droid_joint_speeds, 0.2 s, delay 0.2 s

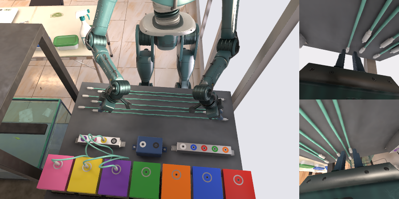R joints 18 27 -32 90 2 -110 -62, 414 -344 37, -5 -57 -82, 100 -10 1, 22. L joints 27 8 -38 76 -10 -108 -68, 471 218 37, 6 57 -82, -99 10 -1, 22. Torso joints 482. Base. Camera 907 -117 881, -53 1 -85, 3 100 -1

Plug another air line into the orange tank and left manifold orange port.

[-0.01, 0.02, 0.01, -0.12, 0.01, 0.14, -0.01, 0.80, 0.01, 0.01, 0.01, -0.10, 0.01, 0.10, 0.00, 0.80, 0.000, 0.000, 0.000, 0.00]
